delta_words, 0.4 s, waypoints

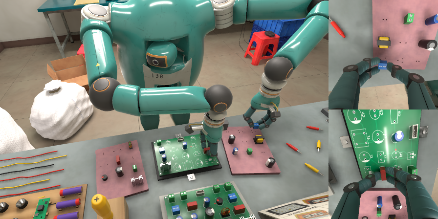R 130 553 406, 2 100 7, -11 -6 99, 10, tips 0 -14 145, 12 13 147, -12 14 147. L 324 540 501, 0 100 0, -100 0 1, 12, tips 0 15 145, 12 -15 146, -12 -15 146. Base. Camera 594, -3 67 74, 100 4 0

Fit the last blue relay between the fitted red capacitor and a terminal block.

R up 8 tipleft 1 open 7t500496500i500504500m500503500 L left 25 up 20 near 5 tipaway 0 close 12t500485494i500511496m500511496 B500500500
